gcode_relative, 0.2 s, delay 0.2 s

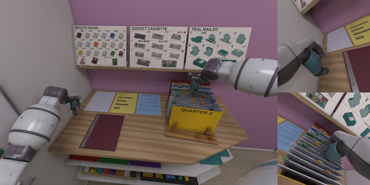R 586 -671 267, 1 -1 -100, 79 -61 1, 0, tips 19 56 151, 32 62 152, 9 66 153. L 896 64 157, 6 -2 -100, -98 20 -6, 52, tips 21 -22 153, 30 -94 154, 6 -95 154. Base. Head -26 34. Camera 125 -39 735, 75 -36 -56, -44 -90 0

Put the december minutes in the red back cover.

T1 G91 G1 X20.6 Y27.1 Z-0.1 A-3.8 B1.3 C0.4 S4.1
T1 M100 (thumb) -1.9 -21.2 4.7
T1 M100 (index) 1.8 13.4 3.0
T1 M100 (middle) 0.2 12.3 3.8
T2 G91 G1 X0.0 Y0.0 Z0.0 A0.0 B0.0 C0.0 S52.0
